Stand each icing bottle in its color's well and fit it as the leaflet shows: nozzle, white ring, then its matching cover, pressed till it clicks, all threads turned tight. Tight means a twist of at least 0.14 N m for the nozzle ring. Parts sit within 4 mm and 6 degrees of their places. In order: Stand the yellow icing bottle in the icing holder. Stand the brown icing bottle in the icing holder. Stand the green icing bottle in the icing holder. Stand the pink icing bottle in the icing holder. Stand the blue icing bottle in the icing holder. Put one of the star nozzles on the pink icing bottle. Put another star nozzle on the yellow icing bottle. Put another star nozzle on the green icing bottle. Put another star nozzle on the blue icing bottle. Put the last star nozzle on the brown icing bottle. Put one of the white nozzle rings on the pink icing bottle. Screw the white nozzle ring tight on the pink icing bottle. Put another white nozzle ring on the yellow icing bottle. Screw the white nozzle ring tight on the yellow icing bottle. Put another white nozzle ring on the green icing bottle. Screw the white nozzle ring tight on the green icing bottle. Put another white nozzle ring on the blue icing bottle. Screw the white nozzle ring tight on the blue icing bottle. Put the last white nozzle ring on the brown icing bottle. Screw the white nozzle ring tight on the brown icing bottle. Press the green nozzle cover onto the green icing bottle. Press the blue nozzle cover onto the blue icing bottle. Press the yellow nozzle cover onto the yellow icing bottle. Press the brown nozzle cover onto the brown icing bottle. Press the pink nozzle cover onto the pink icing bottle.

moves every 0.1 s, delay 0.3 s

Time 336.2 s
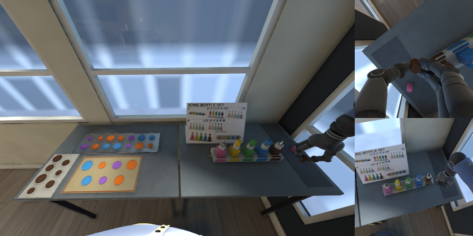C542 R671652335500600500419500558014t500482675i515519677m485519677e691544232

R475472528e486465533
R478482525e487473529
R484495518e492489521
R491504510
R496505504
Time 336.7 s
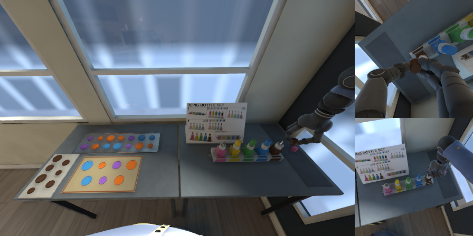C542 R658635351500600500419500558014t500482675i515519677m485519677e686529249

R498503500
hold
hold
hold
hold
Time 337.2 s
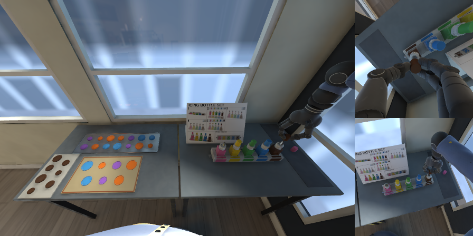C542 R654636356500600500419500558014t500482675i515519677m485519677e683526256

R500510498502500502500
R500520497503500504500
R500522498
R499518499501500501500
R498512500
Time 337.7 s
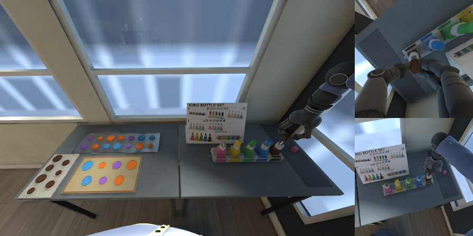C542 R655639356498600501419498558014t500482675i515519677m485519677e685529254

R498508499e501503499
R498506499
R499508499
R499511499
R499513499t500532483m500475489
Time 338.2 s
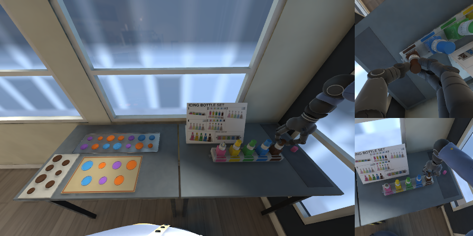C542 R654647356496600503419495558014t500482675i515519677m485518677e685532254

hold
R499510498t500533481i500473488m500474488
R498504498
R498498498
R498494499500500500500
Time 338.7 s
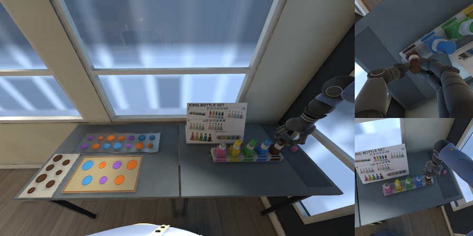C542 R655648357496600503419495558014t500482675i515519677m485518676e686532255

R498491499
hold
R498494498
hold
hold
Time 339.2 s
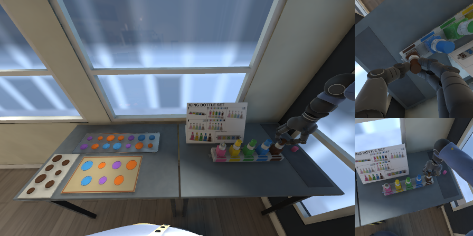C542 R654646356495600503419495558014t500482675i515519677m485518677e685532253

hold
R498501500t500518492i500485495m500486495
R498503499t500499500i500499500m500499500
R499502499t500498500i500501500m500501500
Rt500498500i500503500m500502500
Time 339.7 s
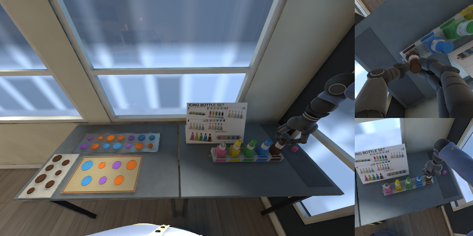C542 R654646356496600503419495558014t500482675i515519677m485518677e685532253

hold
hold
Rm500501499
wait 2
R499487499t500499499i500501499m500502499e499494499
R502475500m500502500
